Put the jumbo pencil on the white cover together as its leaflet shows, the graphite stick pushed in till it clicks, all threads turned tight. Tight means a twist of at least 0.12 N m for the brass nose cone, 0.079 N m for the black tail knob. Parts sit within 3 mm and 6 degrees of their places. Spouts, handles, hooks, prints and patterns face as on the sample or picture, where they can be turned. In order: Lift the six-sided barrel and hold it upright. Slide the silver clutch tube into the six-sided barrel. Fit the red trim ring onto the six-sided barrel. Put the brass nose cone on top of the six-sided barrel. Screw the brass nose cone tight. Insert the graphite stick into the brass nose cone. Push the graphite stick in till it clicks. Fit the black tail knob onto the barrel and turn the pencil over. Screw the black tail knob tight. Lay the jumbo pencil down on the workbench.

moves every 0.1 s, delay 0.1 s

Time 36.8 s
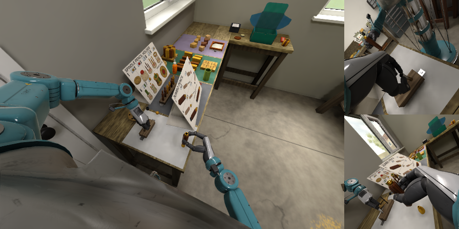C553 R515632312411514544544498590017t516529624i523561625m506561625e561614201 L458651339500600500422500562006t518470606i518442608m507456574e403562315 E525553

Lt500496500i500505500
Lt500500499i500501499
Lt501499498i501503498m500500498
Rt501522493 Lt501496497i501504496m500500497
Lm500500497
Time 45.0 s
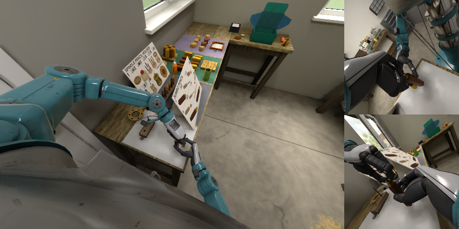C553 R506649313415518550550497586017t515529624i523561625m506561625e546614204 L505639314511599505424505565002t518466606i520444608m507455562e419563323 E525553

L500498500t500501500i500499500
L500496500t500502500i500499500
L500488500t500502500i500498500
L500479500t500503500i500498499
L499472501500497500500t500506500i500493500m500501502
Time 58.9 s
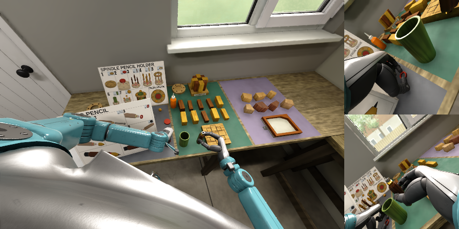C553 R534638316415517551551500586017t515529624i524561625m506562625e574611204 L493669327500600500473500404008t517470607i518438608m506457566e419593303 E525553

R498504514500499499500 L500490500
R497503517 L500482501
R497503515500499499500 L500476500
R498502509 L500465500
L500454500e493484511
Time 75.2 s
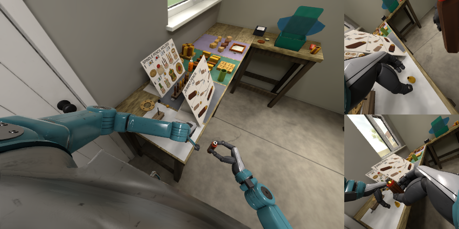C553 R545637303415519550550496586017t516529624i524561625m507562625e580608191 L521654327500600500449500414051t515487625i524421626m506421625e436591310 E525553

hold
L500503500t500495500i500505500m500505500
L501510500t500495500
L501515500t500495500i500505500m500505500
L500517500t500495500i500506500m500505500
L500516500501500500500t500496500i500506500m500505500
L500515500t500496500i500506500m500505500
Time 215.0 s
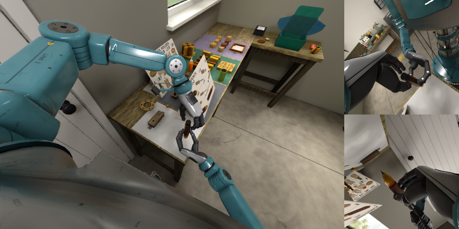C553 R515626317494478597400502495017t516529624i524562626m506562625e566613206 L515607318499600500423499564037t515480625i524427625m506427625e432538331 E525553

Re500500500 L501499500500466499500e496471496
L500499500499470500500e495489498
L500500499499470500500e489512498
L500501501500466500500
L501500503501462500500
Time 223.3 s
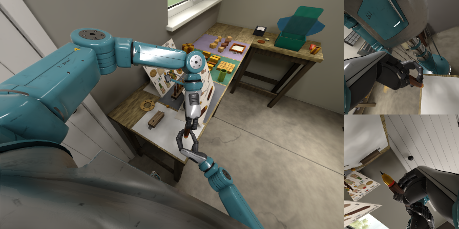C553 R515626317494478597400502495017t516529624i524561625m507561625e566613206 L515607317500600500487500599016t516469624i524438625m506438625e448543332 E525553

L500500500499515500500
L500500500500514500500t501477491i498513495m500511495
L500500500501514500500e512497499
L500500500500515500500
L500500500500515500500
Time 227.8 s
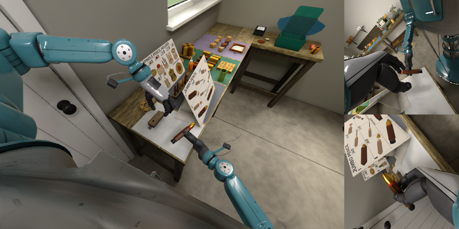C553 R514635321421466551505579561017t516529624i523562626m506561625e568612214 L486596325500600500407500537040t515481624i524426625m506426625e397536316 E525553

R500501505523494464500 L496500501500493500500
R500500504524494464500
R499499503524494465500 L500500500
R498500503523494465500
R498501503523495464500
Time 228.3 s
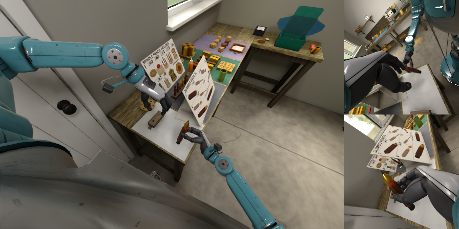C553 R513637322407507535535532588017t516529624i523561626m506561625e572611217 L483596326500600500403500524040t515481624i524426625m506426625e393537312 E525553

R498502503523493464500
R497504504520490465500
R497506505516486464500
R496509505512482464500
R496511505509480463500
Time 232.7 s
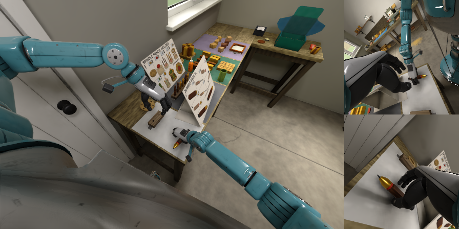C553 R510664328503597523428486568042t515516624i524574626m507573625e569599247 L483596326500600500403500525040t515481624i524426625m506426625e394537313 E525553

R500478500t501500501
R501468500t500506500
R504462497t499507500
R508461492
R513462487e526494495
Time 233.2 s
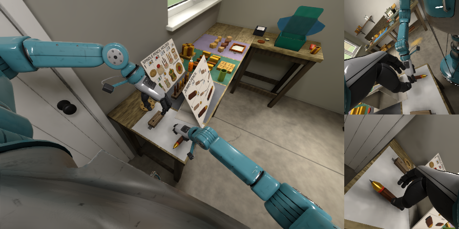C553 R511652327503597523428486568041t516517624i524574626m507574625e574598247 L483596326500600500403500525040t515481624i524426625m506426625e394537313 E525553

R517464483e529493493
R518466482
R518468482
R515472485
R511479489
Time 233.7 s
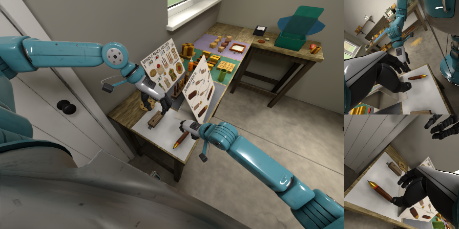C553 R519633319503597523428486568039t515519624i524574626m507574625e588595243 L483596326500600500403500525040t515481624i524426625m506426625e393537312 E525553

R507488494
R503495497
hold
hold
hold
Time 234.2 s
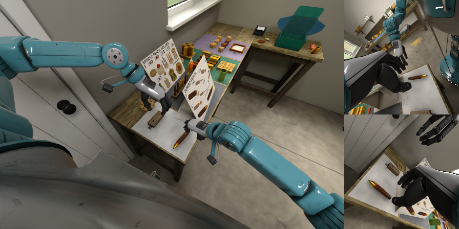C553 R522626315503597523428486568039t515519624i524574626m507574625e592593241 L483596326500600500403500524040t515481624i524426625m506426625e393537312 E525553

hold
hold
hold
hold
hold
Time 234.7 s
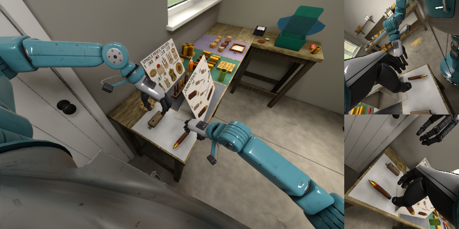C553 R522627315503597523428486568039t515519624i524574626m507574625e592593241 L483596326500600500403500525040t515481624i524426625m506426625e393537313 E525553

hold
hold
hold
hold
hold
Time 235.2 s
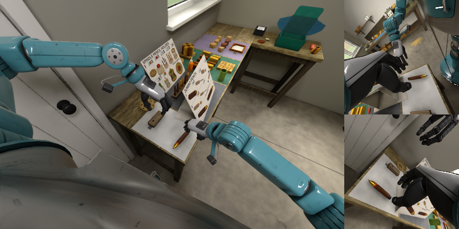C553 R522627315503597523428486568039t515519624i524574626m507574625e592593241 L483596326500600500403500525040t515481624i524426625m506426625e393537313 E525553

done
